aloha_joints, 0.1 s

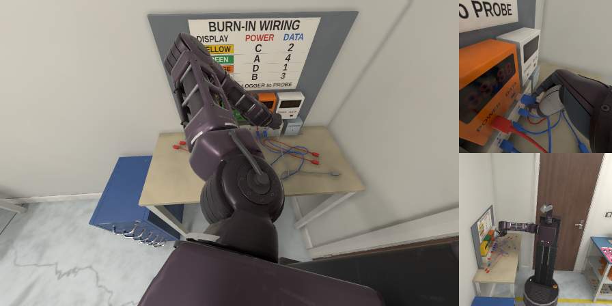R joints 113 51 113 113 -8 -28 -55, 3 -642 143, 19 -55 -82, -95 -30 -2, 5, tips 10 26 105, 13 49 106, 6 38 53, -9 35 47, -18 35 43. Torso joints 695. Base. Head -78 52. Camera 65 -77 609, 13 -60 -79, -98 -21 0
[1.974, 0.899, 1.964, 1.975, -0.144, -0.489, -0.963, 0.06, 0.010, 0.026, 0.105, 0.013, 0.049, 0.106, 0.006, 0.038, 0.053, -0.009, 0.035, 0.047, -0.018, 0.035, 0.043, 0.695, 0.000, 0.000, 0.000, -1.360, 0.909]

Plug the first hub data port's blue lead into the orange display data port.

[1.960, 0.897, 1.974, 1.962, -0.131, -0.489, -0.963, 0.00, 0.015, 0.049, 0.096, 0.018, 0.026, 0.095, 0.006, 0.038, 0.053, -0.009, 0.035, 0.047, -0.018, 0.035, 0.043, 0.695, 0.000, 0.000, 0.000, -1.360, 0.909]
